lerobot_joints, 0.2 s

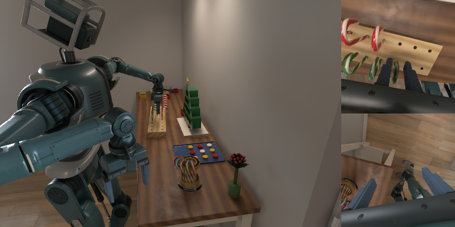R joints 113 90 -109 134 -87 92 -86, 302 -344 240, 0 0 -100, -77 -64 0, 96. L joints 107 100 -123 117 -100 79 -156, 291 461 132, -4 0 -100, 9 -100 -1, 25. Torso joints 476. Base. Camera 458 -819 679, -6 91 -40, 100 6 -3
{"right_j1.pos": 113.0, "right_j2.pos": 89.7, "right_j3.pos": -109.2, "right_j4.pos": 133.8, "right_j5.pos": -87.4, "right_j6.pos": 92.4, "right_j7.pos": -85.8, "right_grip.pos": 87, "left_j1.pos": 107.3, "left_j2.pos": 100.1, "left_j3.pos": -123.0, "left_j4.pos": 117.2, "left_j5.pos": -99.5, "left_j6.pos": 79.5, "left_j7.pos": -155.8, "left_grip.pos": 23, "t1.pos": 476.5, "forward.pos": 0.0, "left.pos": 0.0, "turn_left.pos": 0.0}

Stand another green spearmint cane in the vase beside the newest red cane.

{"right_j1.pos": 113.0, "right_j2.pos": 89.7, "right_j3.pos": -109.2, "right_j4.pos": 133.8, "right_j5.pos": -87.4, "right_j6.pos": 92.4, "right_j7.pos": -85.8, "right_grip.pos": 87, "left_j1.pos": 107.1, "left_j2.pos": 100.0, "left_j3.pos": -123.3, "left_j4.pos": 117.0, "left_j5.pos": -99.7, "left_j6.pos": 78.9, "left_j7.pos": -155.7, "left_grip.pos": 8, "t1.pos": 476.5, "forward.pos": 0.0, "left.pos": 0.0, "turn_left.pos": 0.0}
